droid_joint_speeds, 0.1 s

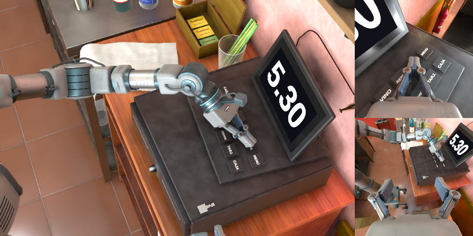R joints 47 56 -12 109 -59 85 -36, 425 -227 356, 11 88 -47, 99 -11 1, 96. L joints 55 21 -42 75 -114 57 -23, 684 46 137, 49 -64 -59, -80 -60 -2, 0. Torso joints 501. Camera 299 -549 1246, 17 54 -83, 95 -31 0

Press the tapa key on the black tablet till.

[-0.01, 0.01, 0.01, 0.03, 0.01, -0.01, 0.02, 0.00, -0.02, 0.29, 0.09, 0.40, 0.05, 0.17, 0.23, 1.00, 0.000]
